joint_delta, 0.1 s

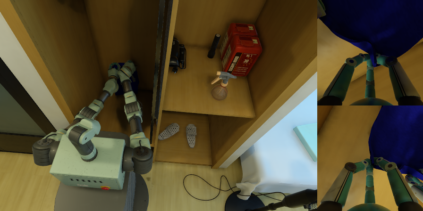R joints 66 -12 -18 33 -7 -53 -39, 850 -56 854, 87 -8 -49, 9 100 0, 0, tips 0 -5 147, 9 7 149, -6 2 147. L joints 55 -9 -23 36 110 30 -115, 849 73 834, 99 8 -11, -12 6 -99, 0, tips 0 9 148, 3 -6 147, -6 -3 148. Torso joints 251. Camera -264 -253 2003, 55 -2 -83, 6 -100 6

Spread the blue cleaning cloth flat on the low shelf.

R444502476522475494492545t500530478i462477462m535481466 L448511499515500467538546t500468477i467523464m537521464
